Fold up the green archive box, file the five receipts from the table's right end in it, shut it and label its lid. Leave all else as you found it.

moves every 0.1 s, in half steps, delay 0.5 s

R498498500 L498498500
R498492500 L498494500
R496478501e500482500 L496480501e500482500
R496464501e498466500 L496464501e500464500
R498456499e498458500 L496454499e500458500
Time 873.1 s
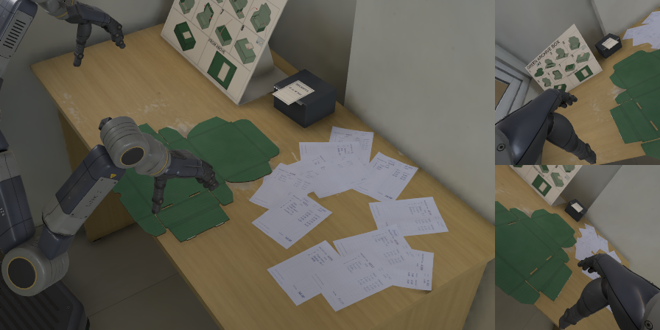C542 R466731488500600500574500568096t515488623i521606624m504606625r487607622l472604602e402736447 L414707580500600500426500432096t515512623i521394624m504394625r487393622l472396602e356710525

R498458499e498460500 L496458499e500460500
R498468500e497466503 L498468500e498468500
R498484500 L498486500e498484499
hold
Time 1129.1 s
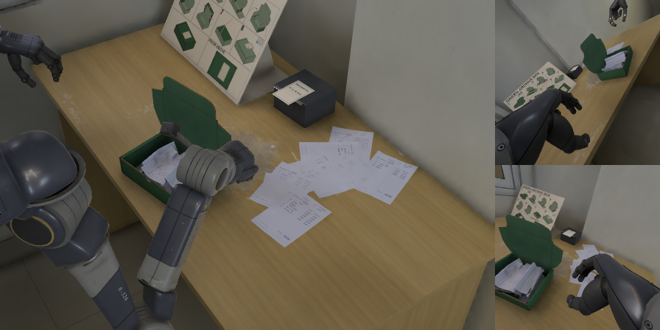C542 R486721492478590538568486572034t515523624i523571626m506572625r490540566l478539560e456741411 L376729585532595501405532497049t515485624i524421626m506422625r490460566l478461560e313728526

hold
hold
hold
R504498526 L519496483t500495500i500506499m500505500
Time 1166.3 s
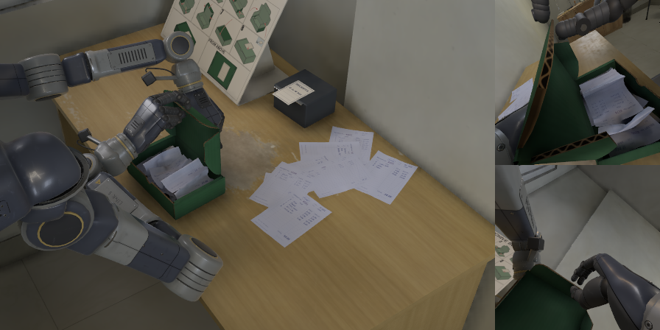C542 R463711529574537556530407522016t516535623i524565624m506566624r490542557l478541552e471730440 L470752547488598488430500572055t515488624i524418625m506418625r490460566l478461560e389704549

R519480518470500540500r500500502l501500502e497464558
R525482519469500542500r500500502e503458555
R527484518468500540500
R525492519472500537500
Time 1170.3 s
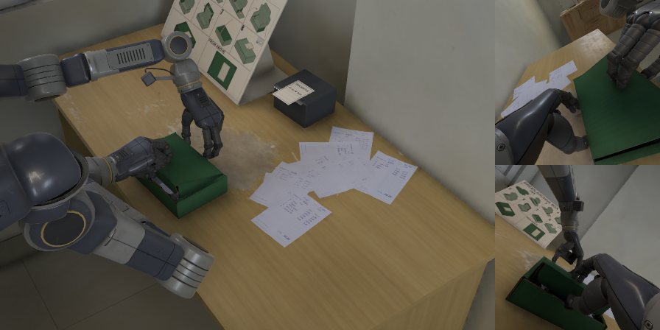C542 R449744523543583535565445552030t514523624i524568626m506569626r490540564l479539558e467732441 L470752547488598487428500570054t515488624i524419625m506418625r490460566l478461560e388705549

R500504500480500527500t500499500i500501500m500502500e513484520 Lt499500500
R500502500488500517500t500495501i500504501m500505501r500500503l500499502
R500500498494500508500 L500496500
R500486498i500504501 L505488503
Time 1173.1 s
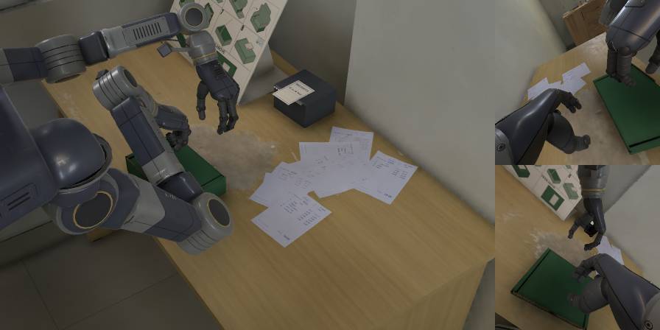C542 R456735527496600497578505562026t515526624i524568626m506568625r490540566l479539560e478724461 L480740557488598487428500570054t515487624i524419625m506418625r490460566l478461560e398698559

L478490509502494500500
L452478522506488499500t500493500i499504500m500503500l500500499
L419468531510482498500t500498500i500502500m500502500l501500500
R500498502 L394466531512476497500t500490499i499505499m500505499r500500499l501500499
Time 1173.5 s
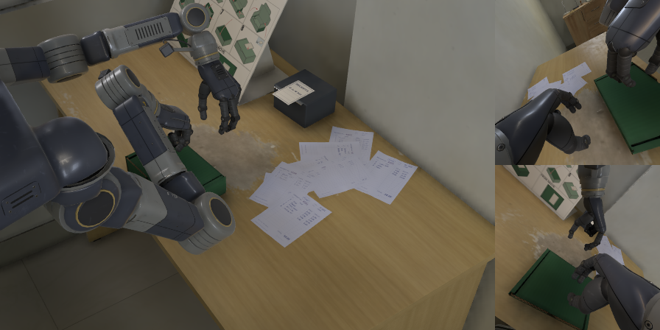C542 R456735527496600497578505562026t515526624i524568626m506568625r490540566l479539560e478724461 L480740557488598487428500570054t515487624i524419625m506418625r490460566l478461560e398698559

R516498515506500492500 L382470524512474497500t500502500i500499500m500501500r500500501l501500500e381538520
R536496532513500485500 L380476514510474500500e382534505
R561496551519500477500 L378480504510474500500m500498500r500500501l500500501
R580496567524498472500 L381484499510474500500m500499500
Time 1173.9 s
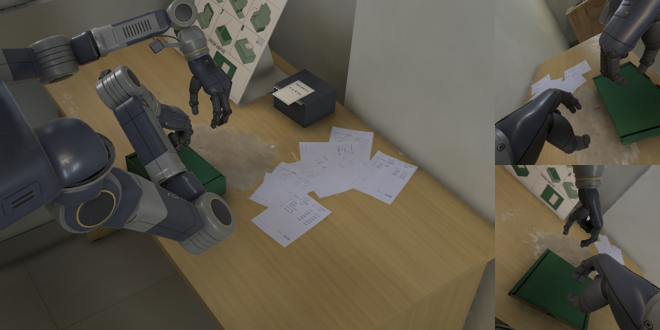C542 R456735527496600497578505562026t515526624i524568626m506568625r490540566l479539560e478724461 L470736562490599491423498563048t515484624i524421625m506420625r490460566l479461559e386703563

R585496572526498469500e523488486 L403488498508480500500
R585496574527500467500e522486489 L432492498506486501500
R588496576529500466500e517490492 L465496498
R588498576529498466500e511492495
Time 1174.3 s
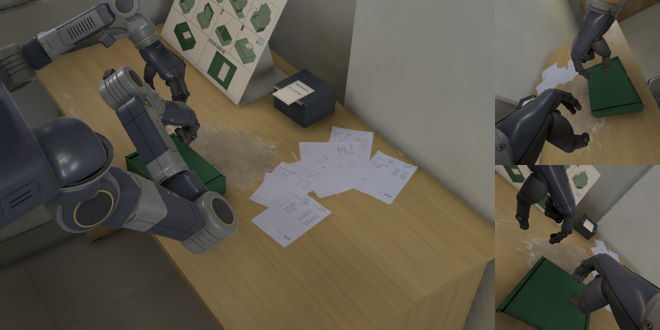C542 R465734535506600505578492562026t515526624i524568626m506568625r490540566l479539560e481723459 L444730566494600498411495546049t515485624i524421625m506421625r490460566l479461559e359712564

R588498576529498466500e509490502 L500500498500500502500
R585500574529498466500e505488511
R583514573529498466500e498490519
R578530568528498469500e490492527
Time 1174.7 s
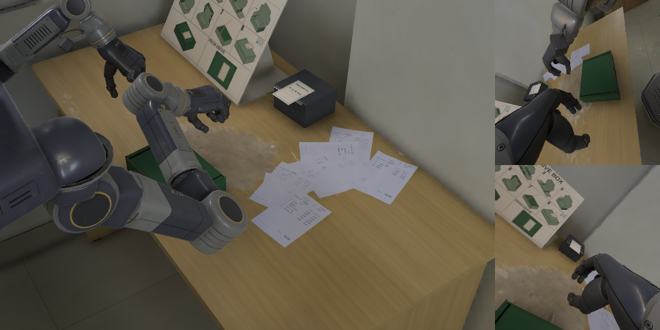C542 R484733553530592524572462558026t515526624i524568626m506568625r490540566l479539560e485720457 L428729566494600502406494535050t515486624i524421625m506421625r490460566l479461560e346718559

R557542548523498474500e484498528
R534542529518498481500
R515526513510498489500
hold
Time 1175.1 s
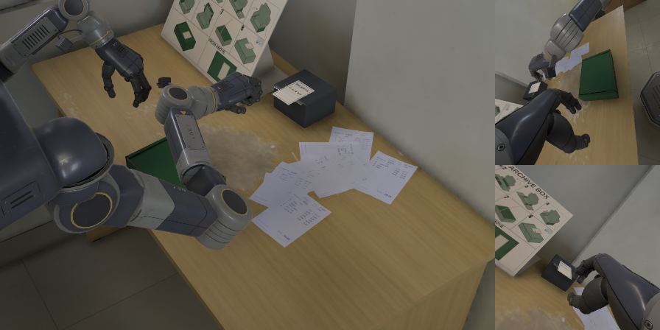C542 R505734570551576542558434548026t515526624i524568626m506568625r490540566l479539560e486717460 L428729566494600503406493534050t515486624i524421625m506421625r490460566l479461560e346717560

hold
hold
hold
hold
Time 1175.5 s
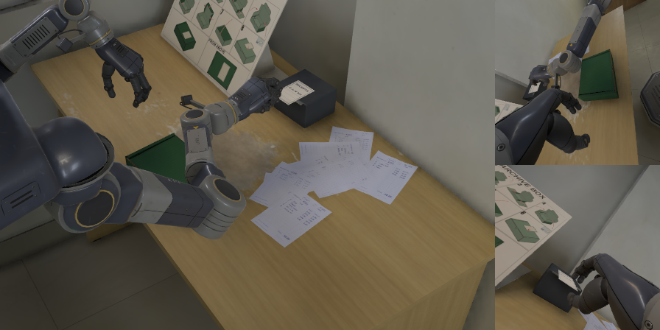C542 R514741579560562550547421540026t515526624i524568626m506568625r490540566l479539560e483717465 L428729566493600503406493535050t515486624i524421625m506421625r490460566l479461560e346717560

L501498498
hold
L501498498
hold
L500498498
hold
R510502506t500502500i500498500m500499500
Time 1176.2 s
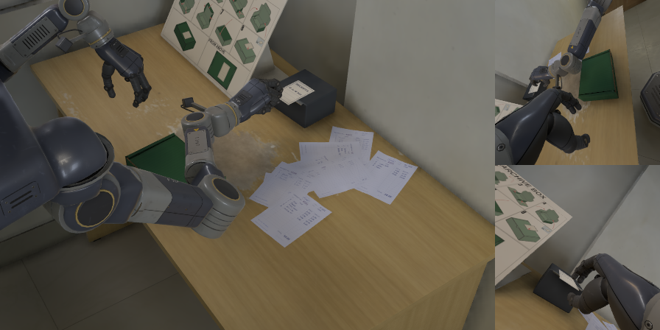C542 R514741579560562551547421540026t515526624i524568626m506568625r490540566l479539560e483717465 L428729566494600503406493535050t515486624i524421625m506421625r490460566l479461560e346717560

R527508520t500507499i500496499m500497499r500500498l500500499
R535508527502502500500t499500500i500499500m500499500r499500500l500499500
R530504524t500504499i500497499m500497499r500500499l500500499
R520500516t500501500i500498500m500498500r500500501l500500501
R512496507i500496500m500496500
R504496501t500502501m500497501
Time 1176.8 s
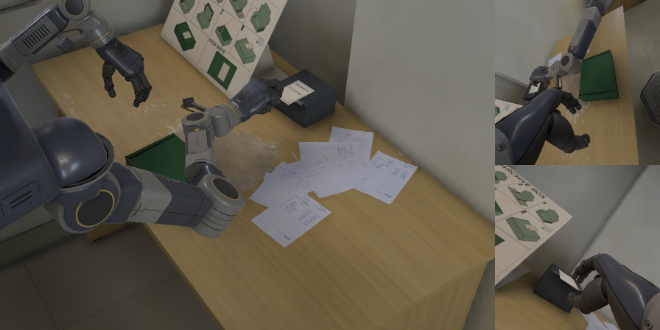C542 R515742580560562551547421540025t515527624i524567626m506567625r490540566l479539560e482716467 L428729566494600503406493535050t515486624i524421625m506421625r490460566l479461560e347717560

Rt500501500i500499500m500499500
Rt500507498i499497499m500497499r500500498l500500498
Rt500502500i500499500m500499500r500499500l501500500
Rt500503500i500499500m500498500r500500499l500500499
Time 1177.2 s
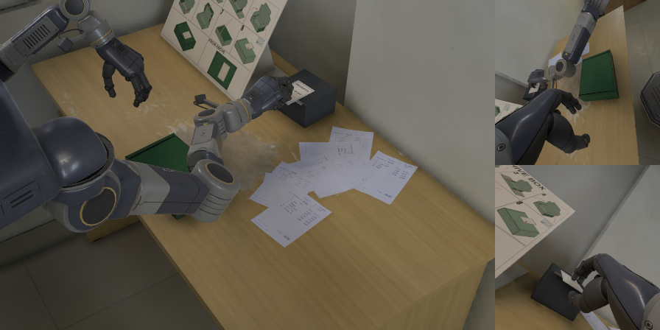C542 R521743585561561551547421540018t515531624i524563625m506564625r490540566l479539559e480713472 L428729566494600503406493535050t515486624i524421625m506421625r490460566l479461560e347717560

Rt500505499i500497499m500497499r500500498l500500498
Rt500498500i500501500m500500501r500500501l500500501
Rt500502500i500498500m500498500r500500501l501500500
Rt500498502i500500501m500499501l500500502
